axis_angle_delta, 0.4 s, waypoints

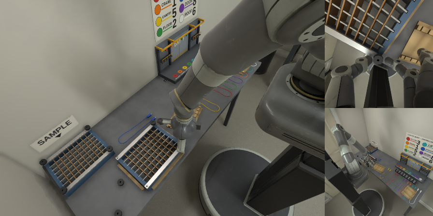R 362 244 869, 0 0 -100, 42 -91 0, 31, tips 0 -29 176, 30 102 173, 0 26 178, -30 102 173. Base. Camera 165 565 1556, 43 -47 -77, -79 -61 -7

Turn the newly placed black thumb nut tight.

position: 0.1 0.1 0.0; rotation: 0.00 0.00 1.00 48.7; gripper: 3.3; thumb: 0.0 0.0 0.0; index: 0.0 2.2 -1.5; middle: 0.0 0.2 0.0; ring: 0.0 2.2 -1.5
base: 0.0 0.0 0.0
